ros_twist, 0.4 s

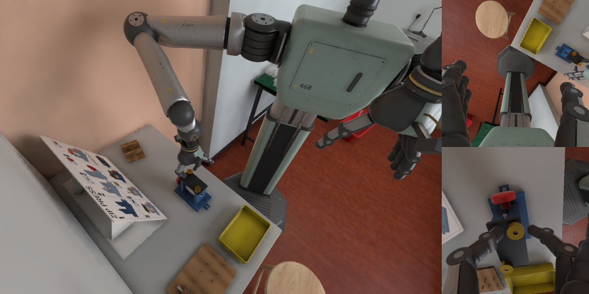R 316 -355 867, -1 1 -100, -86 52 1, 33, tips 0 -26 145, 23 97 134, 0 25 147, -23 97 134. L 409 39 1276, 0 0 -100, 0 -100 0, 126, tips 0 76 145, 23 -74 147, 0 -74 147, -23 -74 147. Base. Camera 746 -195 1560, -65 -9 -75, -28 95 13

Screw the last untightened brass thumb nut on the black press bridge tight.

right_twist: {linear: {x: -0.001, y: -0.001, z: 0.000}, angular: {x: 0.01, y: -0.03, z: 2.21}}
right_gripper: {position: 0.033}
right_thumb: {thumb_x: 0.000, thumb_y: 0.000, thumb_z: 0.000}
right_index: {index_x: 0.000, index_y: 0.003, index_z: -0.001}
right_middle: {middle_x: 0.000, middle_y: 0.000, middle_z: 0.000}
right_ring: {ring_x: 0.000, ring_y: 0.008, ring_z: -0.006}
left_twist: {linear: {x: 0.000, y: 0.000, z: 0.000}, angular: {x: 0.00, y: 0.00, z: 0.00}}
left_gripper: {position: 0.126}
left_thumb: {thumb_x: 0.000, thumb_y: 0.000, thumb_z: 0.000}
left_index: {index_x: 0.000, index_y: 0.000, index_z: 0.000}
left_middle: {middle_x: 0.000, middle_y: 0.000, middle_z: 0.000}
left_ring: {ring_x: 0.000, ring_y: 0.000, ring_z: 0.000}
cmd_vel: {linear: {x: 0.000, y: 0.000}, angular: {z: 0.000}}
